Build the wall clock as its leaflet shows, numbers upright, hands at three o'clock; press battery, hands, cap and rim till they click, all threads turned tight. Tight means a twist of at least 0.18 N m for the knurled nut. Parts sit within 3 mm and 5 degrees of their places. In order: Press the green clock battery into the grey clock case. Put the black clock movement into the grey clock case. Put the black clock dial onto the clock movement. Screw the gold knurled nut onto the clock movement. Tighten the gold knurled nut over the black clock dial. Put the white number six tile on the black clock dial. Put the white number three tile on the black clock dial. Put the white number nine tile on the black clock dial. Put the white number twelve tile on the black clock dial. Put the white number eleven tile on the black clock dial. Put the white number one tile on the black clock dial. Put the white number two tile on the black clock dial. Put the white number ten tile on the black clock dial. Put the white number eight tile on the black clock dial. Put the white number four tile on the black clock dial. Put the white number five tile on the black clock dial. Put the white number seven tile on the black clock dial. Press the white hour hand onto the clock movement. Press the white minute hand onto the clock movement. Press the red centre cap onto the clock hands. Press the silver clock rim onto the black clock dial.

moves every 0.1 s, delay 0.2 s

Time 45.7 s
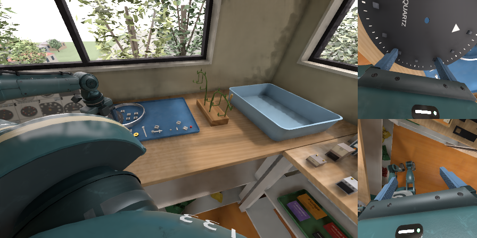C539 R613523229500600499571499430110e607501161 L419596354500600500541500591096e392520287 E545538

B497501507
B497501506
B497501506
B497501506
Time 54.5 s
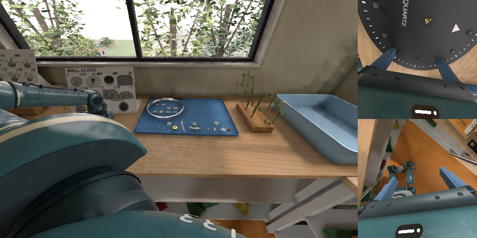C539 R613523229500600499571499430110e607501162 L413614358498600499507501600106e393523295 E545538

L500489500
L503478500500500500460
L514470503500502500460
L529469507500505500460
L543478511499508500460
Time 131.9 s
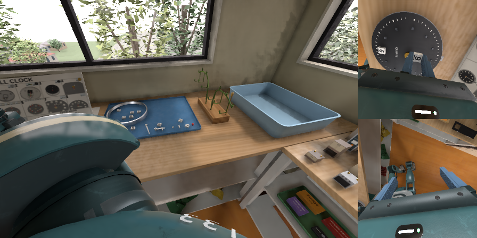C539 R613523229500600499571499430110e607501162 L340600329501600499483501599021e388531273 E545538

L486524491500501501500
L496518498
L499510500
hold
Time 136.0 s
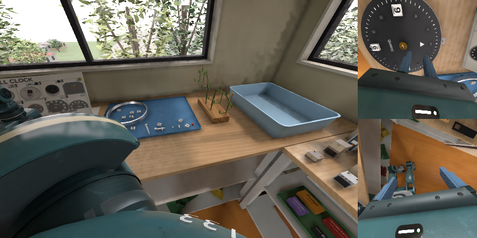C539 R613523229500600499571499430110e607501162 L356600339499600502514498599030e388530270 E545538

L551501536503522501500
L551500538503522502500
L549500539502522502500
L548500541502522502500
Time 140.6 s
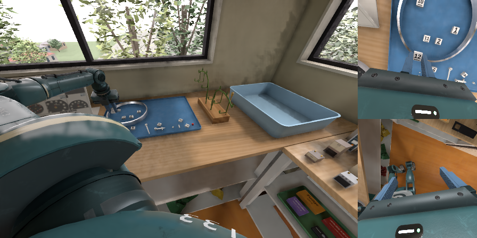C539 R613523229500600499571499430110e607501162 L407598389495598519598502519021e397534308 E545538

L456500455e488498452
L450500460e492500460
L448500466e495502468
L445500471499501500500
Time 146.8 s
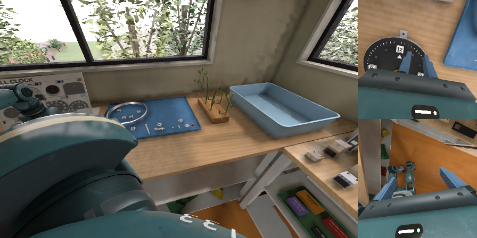C539 R613523229500600499571499430110e607501162 L365601353497599515599501517030e388533273 E545538

L554501528496499499500
L549501533496499499500
L544501541497500499500
L537501546497500499500e515510553
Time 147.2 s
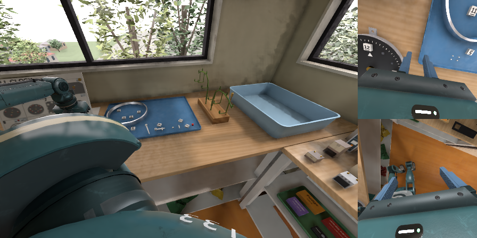C539 R613523229500600499571499430110e607501162 L389600364497600509598501518030e389530282 E545538

L532502550496499499500e521514556
L528503552497499499500
L525507553497500499500
L521513550497500499500
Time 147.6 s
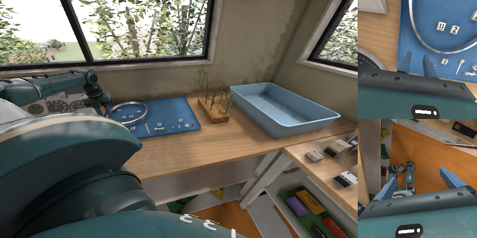C539 R613523229500600499571499430110e607501162 L404600385498600504598501518030e395533305 E545538

L516522537498499500500
L509527523
L503525511500500500500
L500518503
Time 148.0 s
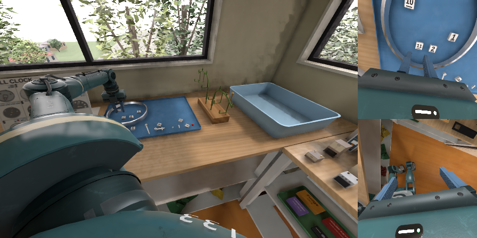C539 R613523229500600499571499430110e607501161 L413607403499600499598501519030e411540327 E545538

L499509501
L499503500
hold
hold
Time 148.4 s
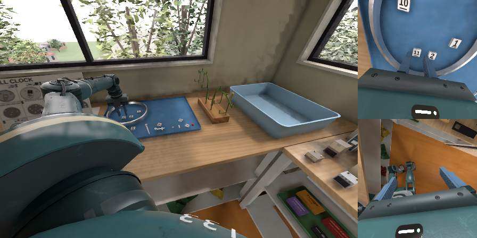C539 R613523229500600499571499430110e607501162 L414613405499600499598501519030e416542331 E545538

hold
L499504500
L499509500
L499512500
L499512500
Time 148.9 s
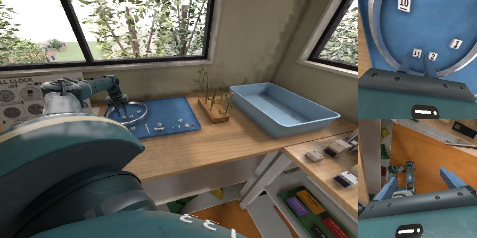C539 R613523229500600499571499430110e607501162 L413615405499600500598501519030e416542331 E545538

L500509500
L501505500
L500502500
hold
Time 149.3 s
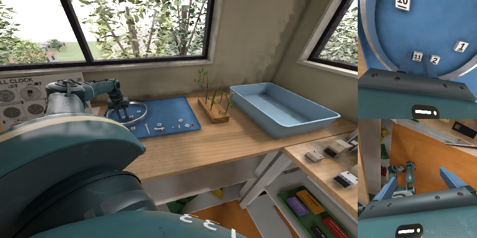C539 R613523229500600499571499430110e607501162 L413619405499600500598501519030e417544332 E545538

hold
L500500500500500500480
hold
hold
hold
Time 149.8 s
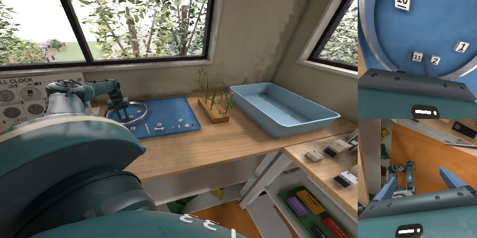C539 R613523229500600499571499430110e607501162 L413619405499600500598501519028e417544332 E545538

hold
hold
L500489500
L499475498
L497462491
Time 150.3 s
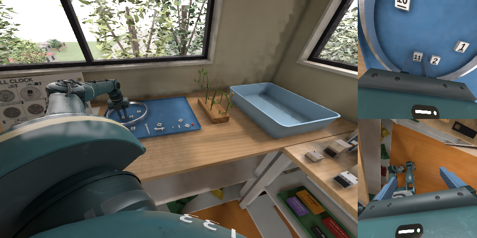C539 R613523229500600499571499430110e607501162 L413619405499600500598501519021e417544332 E545538

L493457481
L487464465
L481477452e462485453
L476489446499501500500
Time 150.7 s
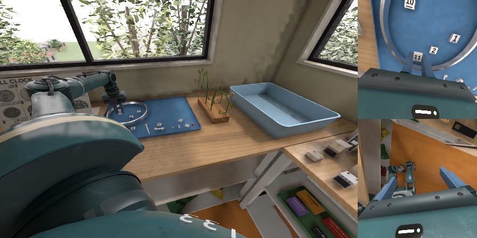C539 R613523229500600499571499430110e607501162 L412605401499600500598501519021e410539326 E545538

L472498446
L465500450499501500500
L458500456
L452500462
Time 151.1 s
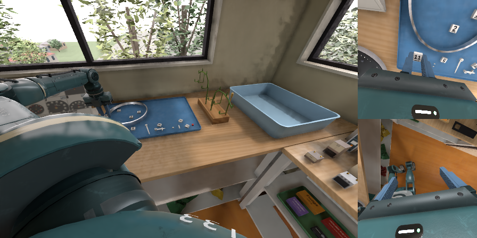C539 R613524229500600499571499430110e607501162 L402599379499600500598501518021e395533305 E545538

L449500467e492501470
L446500471
L445500475500501500500
L443500477
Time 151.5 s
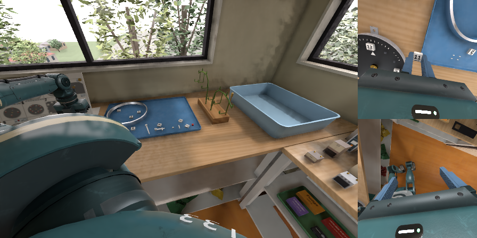C539 R613523229500600499571499430110e607501162 L382599362500600499598501518021e390531288 E545538

L442501477
L444504478
L447509480500501501500
L459517485
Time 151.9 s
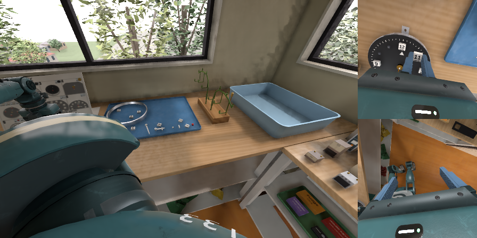C539 R613523229500600499571499430110e607501162 L357599351501600499599500517021e389533283 E545538

L471524489
L485523495
L495517499
L500509501
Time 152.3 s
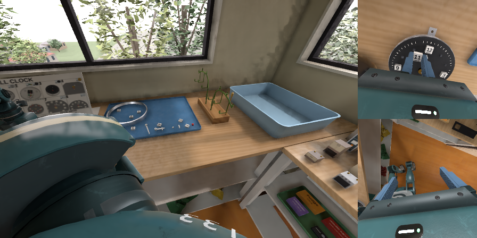C539 R613523229500600499571499430110e607501162 L339606343500600499599500516021e389539289 E545538

hold
hold
L500500500
hold
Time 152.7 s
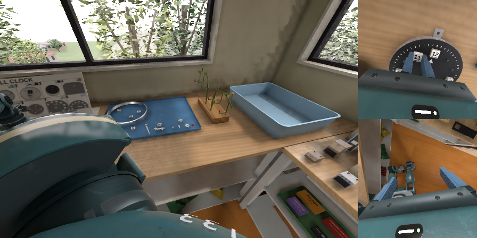C539 R613523229500600499571499430110e607501162 L338610343500600499599501516021e390542290 E545538

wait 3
L500501500
L500503500
L500505500
L501505500
L501505500
L500506500
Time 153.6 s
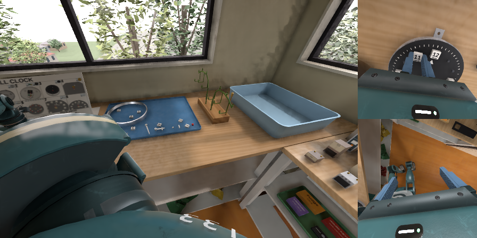C539 R613523229500600499571499430110e607501162 L338612343500600499599501516021e390543290 E545538

L499506500
L500505500
L500500500
hold
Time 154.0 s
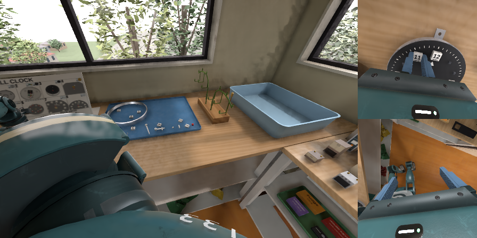C539 R613523229500600499571499430110e607501162 L338614343500600499599501516021e390544291 E545538

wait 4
L500500500500500500510
L500500500500499500509
hold
hold
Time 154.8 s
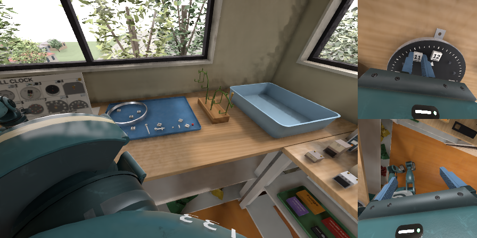C539 R613523229500600499571499430110e607501162 L338614343500600499599501516021e390544290 E545538

hold
hold
hold
hold
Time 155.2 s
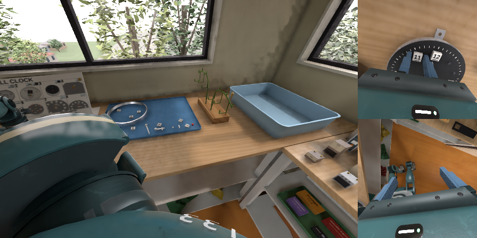C539 R613523229500600499571499430110e607501162 L338614343500600499599501517030e390544290 E545538

L501488500
L504475502
L519469508501500500500
L537471514
L550479519502500500500
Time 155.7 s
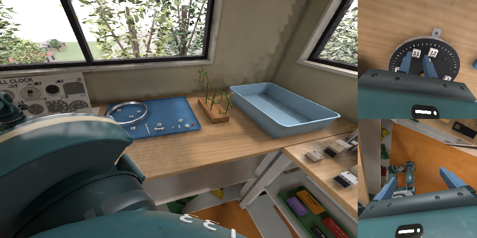C539 R613523229500600499571499430110e607501162 L340607344499600499599501517030e389541289 E545538

L556490521502500500500
L559497523502500500500
L559500524503500500500
L558501527503499500500
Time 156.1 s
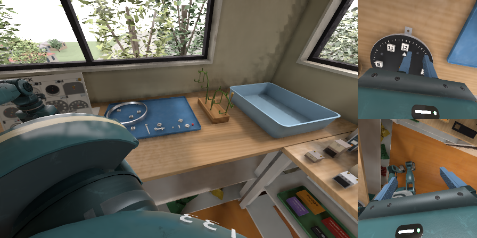C539 R613523229500600499571499430110e607501162 L361600352499600502599501517030e388533281 E545538

L557501530503499500500
L555501534503500500500
L553501537503500500500
L549501540503500500500
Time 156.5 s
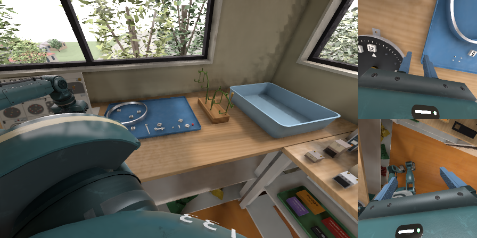C539 R613523229500600499571499430110e607501162 L386600365497600506598501518030e389531285 E545538

L546501544503500500500
L542500548503499500500
L539500550503499500500
L537501552504500500500
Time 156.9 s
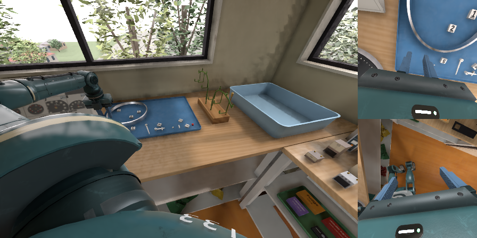C539 R613523229500600499571499430110e607501162 L407600383497599511598502518030e394532301 E545538

L535502553504500501500
L534505554503500501500
L532509550503500500500
L525518541503500500500
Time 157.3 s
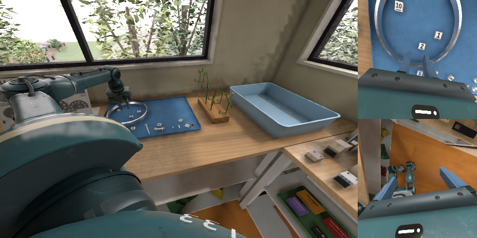C539 R613523229500600499571499430110e607501162 L423600405496599515598501519030e406537321 E545538

L516524527
L508523515
L501518505501500501500
L498510501
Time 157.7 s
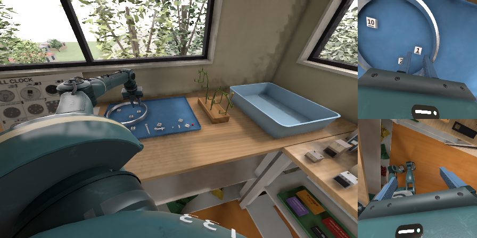C539 R613523229500600499571499430110e607501162 L433608421496598517598501519030e423544336 E545538

L499503500
hold
hold
hold
L500506500
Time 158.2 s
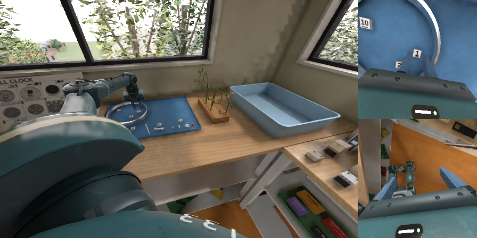C539 R613523229500600499571499430110e607501162 L433612421495598518598502519030e425546338 E545538

L500511500
L500514500
L500514500500499500500
L500511500
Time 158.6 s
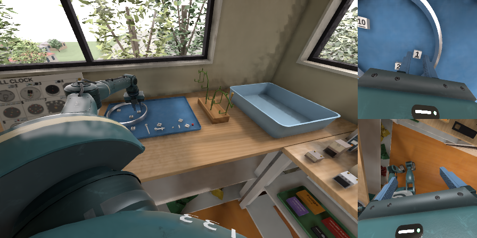C539 R613523229500600499571499430110e607501162 L433615421495598518598502519030e425546338 E545538

L500508500
hold
hold
hold
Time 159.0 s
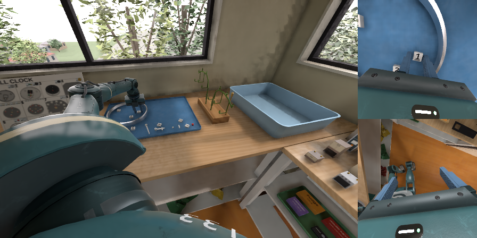C539 R613523229500600499571499430110e607501162 L433619421495598518598502520030e426548338 E545538

L500500500500500500480
hold
hold
hold
hold
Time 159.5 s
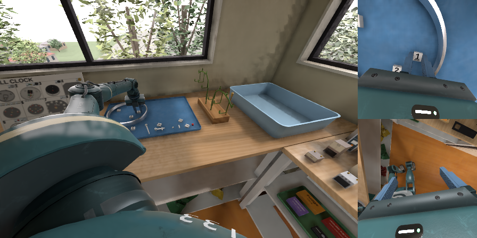C539 R613523229500600499571499430110e607501162 L433619421495598518598502520022e426548338 E545538

hold
L500487500
L500473500
L500463500
L500461500
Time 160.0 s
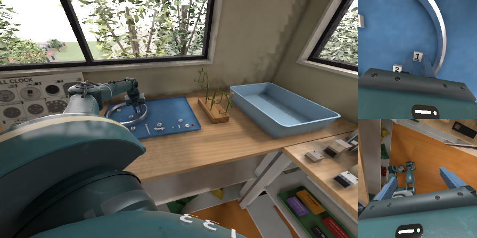C539 R613523229500600499571499430110e607501161 L433617421495598518598502520021e426547338 E545538

L500468500
L499478500e497492499
L500489500
hold
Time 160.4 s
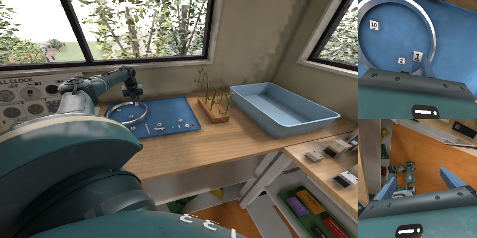C539 R613523229500600499571499430110e607501162 L433602421495598518598502520021e423544337 E545538

hold
hold
B499500501
B494504511
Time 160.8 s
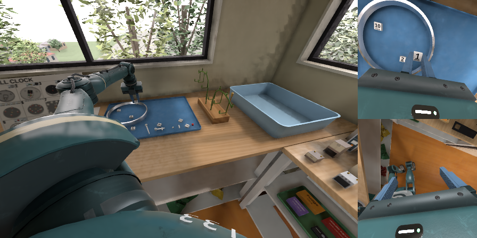C539 R613523229500600499571499430110e607501162 L433599421495598518598502520021e423542337 E545538

B487509527
B480512540
B479512541
B485509529
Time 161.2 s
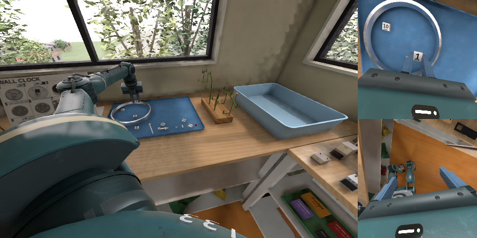C539 R613523229500600499571500430110e606501162 L433599421494598518598502520021e423542337 E545538

hold
hold
hold
hold
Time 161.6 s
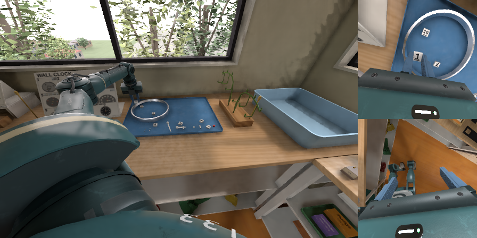C539 R613523229501600499571499430110e607501162 L433599421495598518598501520021e424542337 E545538

hold
hold
hold
L503500488500501500500
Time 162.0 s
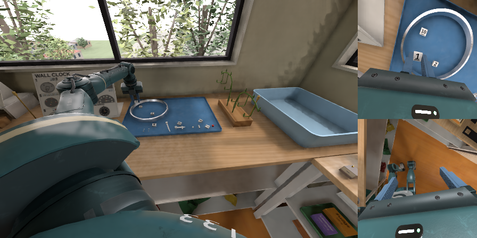C539 R613523229500600499571499430110e607501162 L433599421495598518598502520021e423542337 E545538

L507499474500502500500
L510498459500502500500
L512499448499502500500
L510500441499503499500
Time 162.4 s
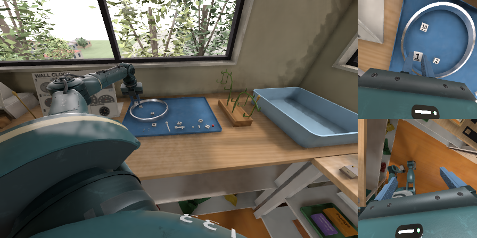C539 R613523229500600499571499430110e607501162 L434599416495598519598502518021e418541333 E545538

L504500439499503499500
L487500442499503500500e468489454
L470499448499503500500e471489450
L456499458499503499500e476491450
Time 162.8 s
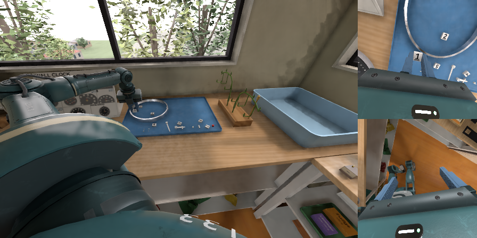C539 R613523229500600499571499430110e607501162 L438599392496598519599502515021e402536317 E545538

L447500469499503499500
L441500477
L438500482500502500500
L440503485500503500500e493503470
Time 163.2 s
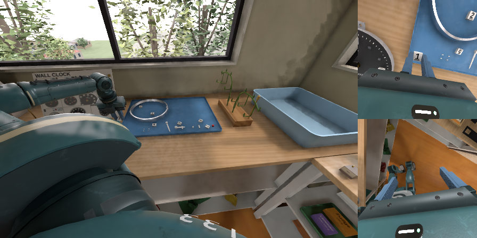C539 R613523229500600499571499430110e607501162 L421599374497598518600501510021e392532296 E545538

L442508486500503501500
L454517488
L467523492500501501500
L484522496
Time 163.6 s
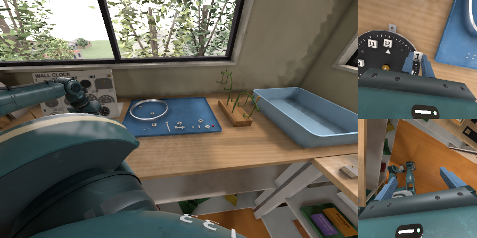C539 R613523229500600499571499430110e607501162 L395601366499598518600500506021e389532283 E545538

L495518499
L500510500
hold
hold
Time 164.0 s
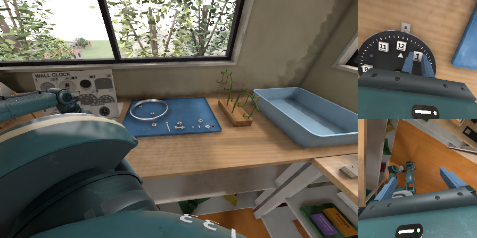C539 R613523229500600499571499430110e607501162 L386610364498598518600501505021e388535281 E545538

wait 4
L500500501
L499501502
L499503501
L500505500
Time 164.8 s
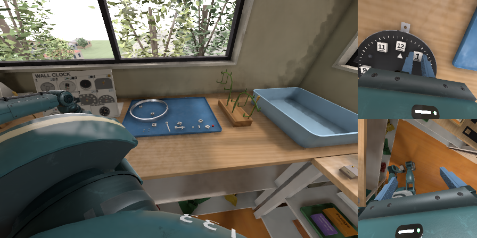C539 R613523229500600499571499430110e607501162 L386611364498598518600501505021e388535282 E545538

L500505500
L500505500
L500506500
L500506500
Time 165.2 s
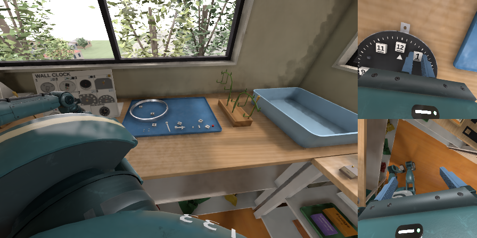C539 R613523229500600499571499430110e607501162 L386613364498598518600501505021e388535282 E545538

L500505500
L500500500
hold
hold
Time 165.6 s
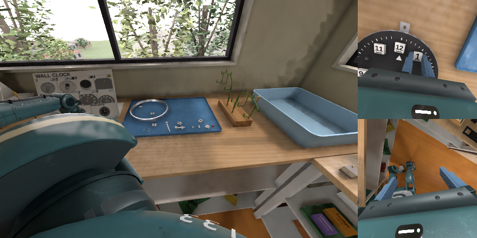C538 R613523229500600499571499430110e607501162 L386614365498598518600501505021e388536283 E545538

hold
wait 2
L500500501500500499510
L500500501500500499509
hold
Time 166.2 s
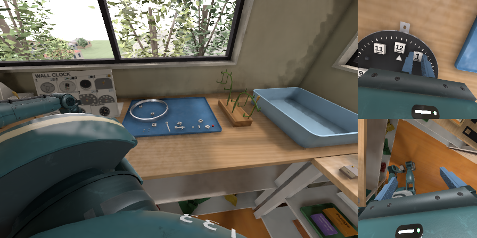C539 R613523229500600499571499430110e607501162 L386614364498598518600501505021e388536283 E545538

hold
hold
hold
L501489500
L504477501
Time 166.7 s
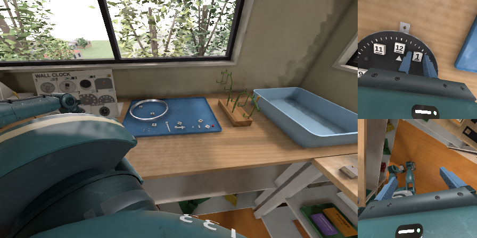C539 R613523229500600499571499430110e607501162 L386614365499598518600500505030e388536283 E545538

L516471506499500500500
L530471513498500500500
L543480518497500500500
L551490521497500500500
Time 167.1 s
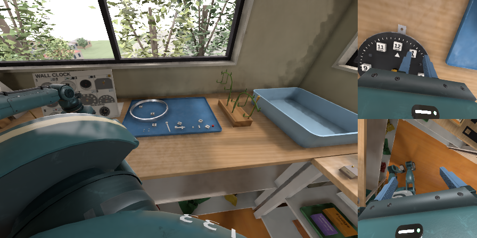C538 R613523229500600499571499430110e607501162 L391604367499599517600500505030e388533283 E545538

L554497524497500500500e510504537
L553500527497500500500e514508543
L552501530496500499500e518509545
L549501532496499499500e523511547
